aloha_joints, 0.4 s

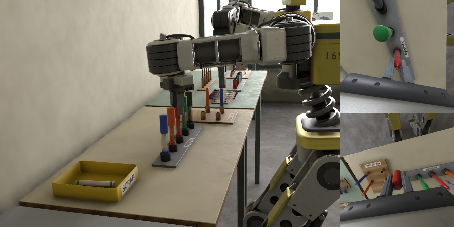R joints 104 52 -95 142 -79 87 -89, 265 -156 182, 0 -1 -100, 3 100 -1, 23. L joints 86 18 -91 102 -94 89 -40, 390 13 118, 0 0 -100, -83 55 0, 17. Torso joints 381. Base. Camera 73 1201 464, 27 -92 -28, -96 -26 -5
[1.504, 0.320, -1.587, 1.780, -1.642, 1.549, -0.696, 0.15, 1.821, 0.900, -1.654, 2.480, -1.387, 1.524, -1.547, 0.21, 0.381, 0.000, 0.000, 0.000]

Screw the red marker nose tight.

[1.515, 0.321, -1.602, 1.779, -1.632, 1.534, -1.651, 0.00, 1.821, 0.900, -1.654, 2.479, -1.386, 1.524, -1.547, 0.00, 0.381, 0.000, 0.000, 0.000]
